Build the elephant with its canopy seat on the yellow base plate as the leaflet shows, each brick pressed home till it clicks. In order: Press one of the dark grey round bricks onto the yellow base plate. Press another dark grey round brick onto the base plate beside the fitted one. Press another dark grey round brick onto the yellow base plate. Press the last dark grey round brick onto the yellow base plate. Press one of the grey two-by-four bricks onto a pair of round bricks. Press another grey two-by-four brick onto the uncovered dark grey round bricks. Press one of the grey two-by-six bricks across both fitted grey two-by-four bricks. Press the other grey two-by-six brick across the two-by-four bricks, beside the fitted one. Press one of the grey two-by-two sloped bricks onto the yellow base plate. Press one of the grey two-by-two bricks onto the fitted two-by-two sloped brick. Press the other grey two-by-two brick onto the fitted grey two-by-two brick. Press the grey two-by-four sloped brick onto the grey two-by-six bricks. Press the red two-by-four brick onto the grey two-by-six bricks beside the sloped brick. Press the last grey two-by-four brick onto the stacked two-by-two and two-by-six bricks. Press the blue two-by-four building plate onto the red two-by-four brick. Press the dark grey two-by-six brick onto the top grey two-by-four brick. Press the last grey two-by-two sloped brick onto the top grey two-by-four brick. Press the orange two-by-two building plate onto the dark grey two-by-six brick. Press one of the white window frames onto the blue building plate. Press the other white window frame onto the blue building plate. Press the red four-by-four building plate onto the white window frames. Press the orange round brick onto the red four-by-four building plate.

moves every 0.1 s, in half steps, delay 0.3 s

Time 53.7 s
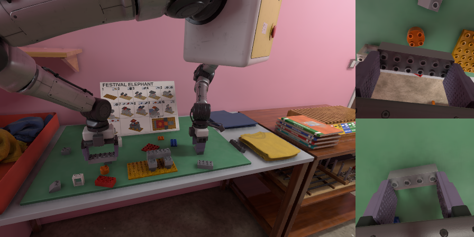C522 R529612436500600500518500402056e539539512 L438596390500600500595500530089e415499329

L614488520
L615500518
L609508518500498500500
L597508516
L571508513e525548548
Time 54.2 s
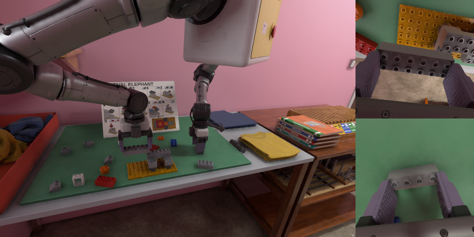C522 R529612436500600500518500402056e539538512 L468590395500600500595500530089e417509338

L545506507
L520508502
L506508499
L498508500
L498506500
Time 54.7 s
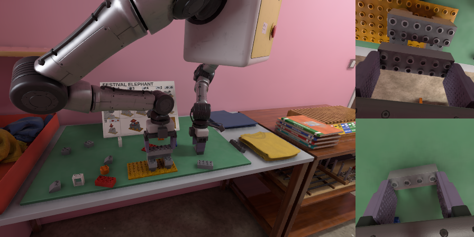C522 R529612436500600500518500402056e539538512 L487592399500600500595500531089e424524351

hold
hold
L500500500
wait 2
L500508498500500500508
L500518498
L500526498
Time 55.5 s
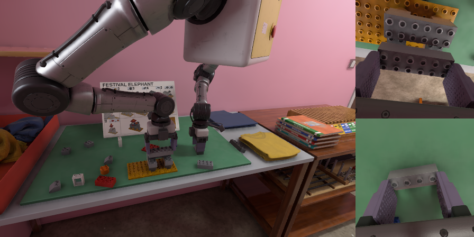C522 R529612436500600500518500402056e539538512 L487594398500600500595500531089e424525352

L500530502
L500524502
L500518502
L500520500
L500530500
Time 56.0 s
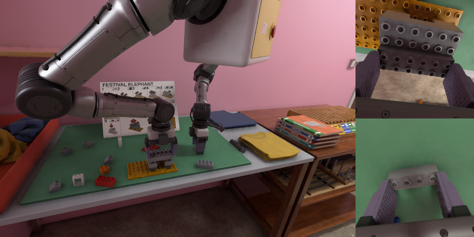C522 R529612436500600500518500402056e539538512 L488598398500600500595500530089e426527351

L500530500
L500526500
L500516500e499502506
L500504500
L500502500
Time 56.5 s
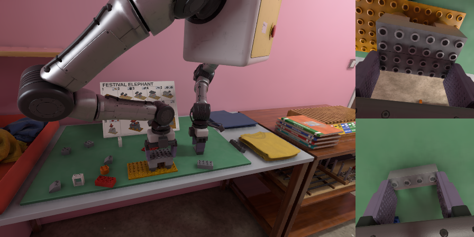C522 R529612436500600500518500402056e539538512 L487601399500600501595500531089e427528351

hold
hold
L500502500500500500510
hold
hold
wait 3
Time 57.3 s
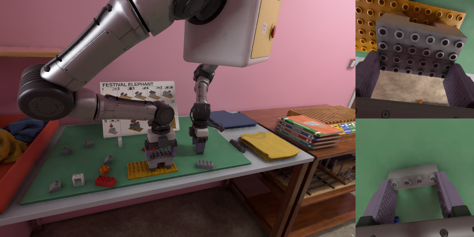C522 R529612436500600500518500402056e539539512 L487601399500600500595500531089e426528352

L500492500
L500472500
L492464500500508500500
L477474503500520500500
L458488508500534500460
L443494511500546500460e464442517
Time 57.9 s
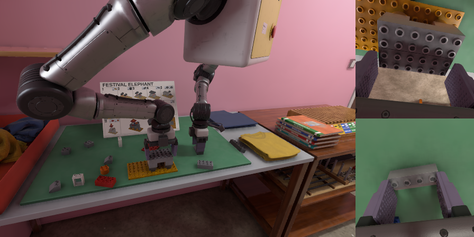C522 R529612436500600500518500402056e539539512 L487600399500600500595500530094e426527352

L432496513500556500460
L430496514498558500460e471444504
L430498512498558500463e480456490
L432500513500558500500e485464485
L430502514500558500500e486468487
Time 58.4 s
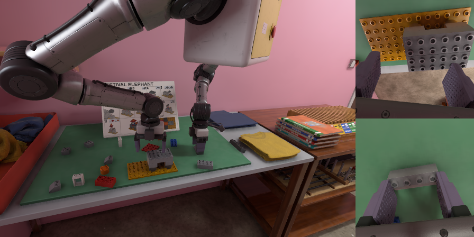C522 R529612436500600500518500402056e539539512 L476595401500600501600500497083e418514354

L430506514500558500500e490474488
L430514512500560500500e491478492
L430522512500560500500e495488493
L430526512502558500500e498494498
L432528513502558500500e500498500
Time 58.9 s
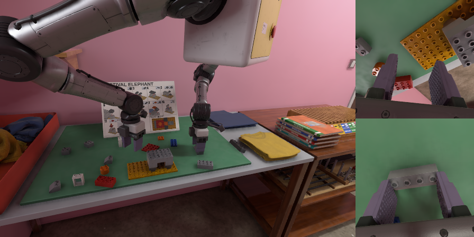C522 R529612436500600500518500402056e539538512 L459595404500600500588499452046e414505351

L434530513500558502500e501502504
L438530512500554502500e500504510
L449524508500542500500e501504506
L466516505500528500500e502506500
L483510503500516500500e504508499
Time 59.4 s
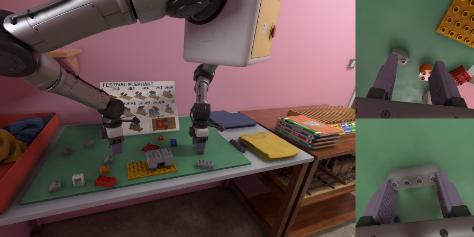C522 R529612436500600500518500402056e539538512 L439602407500600500546500411046e413503351

L493506503500508500500
hold
hold
hold
hold
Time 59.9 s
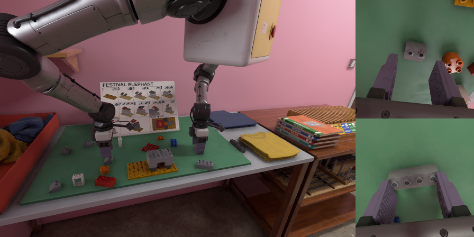C522 R529612436500600500518500402056e539538512 L431606409500600500524500403046e413504352

hold
L502500498
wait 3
L500514500500502500500
L500528500500504500500
L502536500500504500500
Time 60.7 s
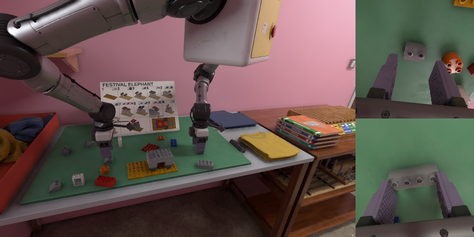C522 R529612436500600500518500402056e539538512 L431606409500600500524500403046e413504352

L500534500
L500528500
L500520500
hold
hold
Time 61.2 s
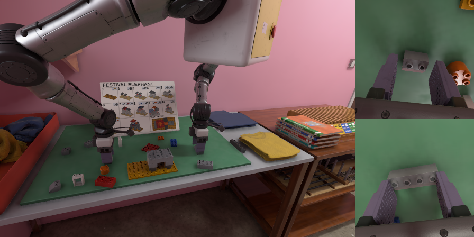C522 R529612436500600500518500402056e539538512 L431614409500600500522500402046e415508354

hold
L500500500500500500460
L500500500500500500460
L500500500500500500460
hold
L500500500500500500462
hold
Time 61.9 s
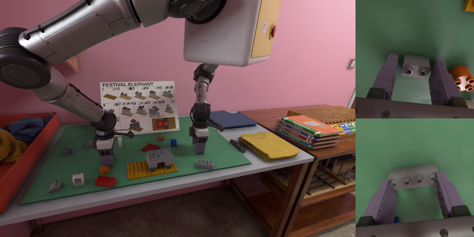C522 R529612436500600500518500402056e539538512 L431615409500600500522500402046e416510355

hold
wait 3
L500482498
L502464498
L516460493
L533470486500498500500
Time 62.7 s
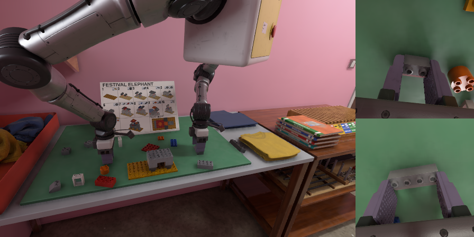C522 R529612436500600500518500402056e539538512 L431615409500600500522500402030e416510355

L558482475500494500500
L576490469500492500500
L585498464500494500500
L585504466500494500500e513528486
L578510467500494500500
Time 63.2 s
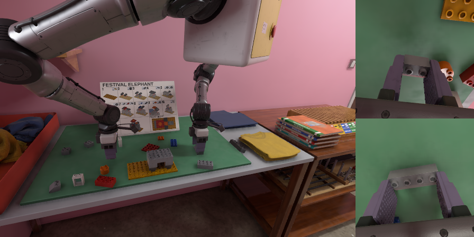C522 R529612436500600500518500402056e539538512 L438607406500600500524500403030e415507350

L569512471500494500500
L552510478
L531508488500498498500
L513508495
L504508499
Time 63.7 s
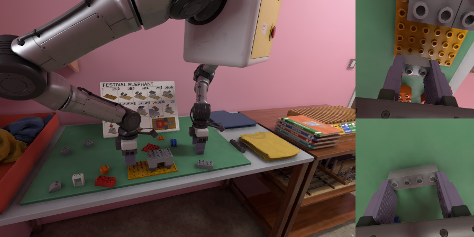C522 R529612436500600500518500402056e539539512 L459608398499600500529500404030e419515345

L500508500
L500506500
L500504500
hold
hold
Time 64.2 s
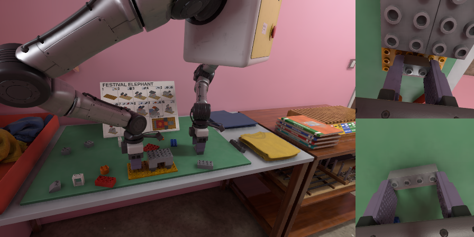C522 R529612436500600500518500402056e539539512 L463611396500600500530500405030e420517344

hold
L500504500500498500500
L502508502
L502510502
L500510500
L500512498
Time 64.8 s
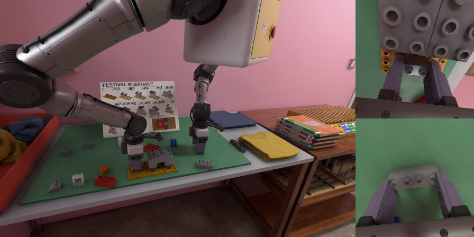C522 R529612436500600500518500402056e539539512 L463611396500600500530500405030e420518345

L500518498
L500520498
L500522498
L500516498
L500510498
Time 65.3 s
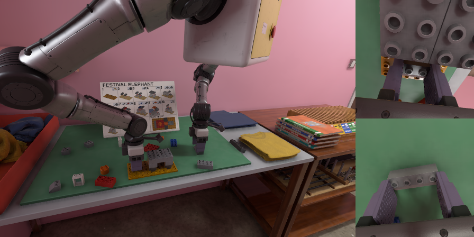C522 R529612436500600500518500402056e539538512 L463613397500600500531500405031e421519345

hold
hold
L498500498
L498494498
hold
L500500500
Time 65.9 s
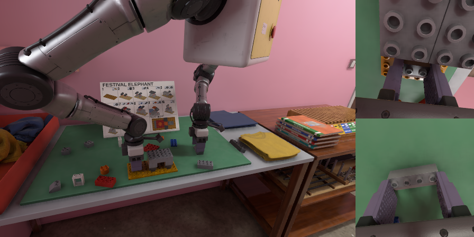C522 R529612436500600500518500402056e539539512 L463613397501600501531500405030e421519345

L500506500
L500508500
L500512500
L500518498
L500516498
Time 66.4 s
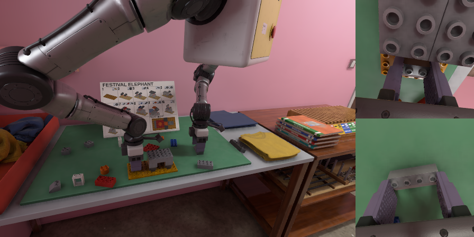C522 R529612436500600500518500402056e539539512 L463613396500600500531500405030e421519345

L500514498
L500508498
L500502498
hold
hold
L500502500498500502515
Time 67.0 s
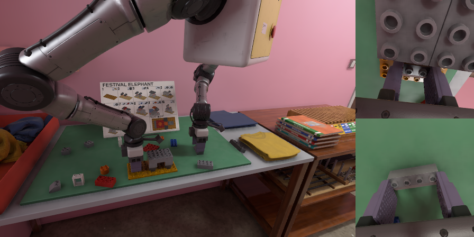C522 R529612436500600500518500402056e539539512 L463614396501600501531500405030e421519345

hold
hold
hold
hold
hold
L500496498
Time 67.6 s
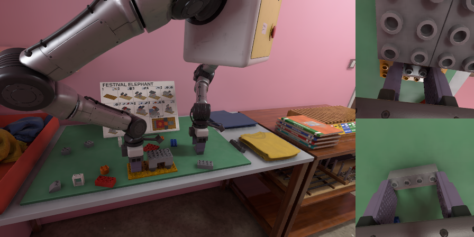C522 R529612436500600500518500402056e539539512 L463614396500600500531500405031e421519345

L500476500
L496456501500498500500e485472493
L478456506502488500500e484468490
L457468511500478500500e486470487
L430480520500464500500e489474485
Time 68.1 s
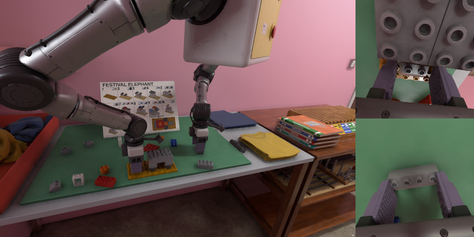C522 R529612436500600500518500402056e539539512 L463612396500600499531499405045e421519345

L408484530500452500500
L395486531500446500500
L395488531500446500500
L396492530500446500500
L395494531500444500500
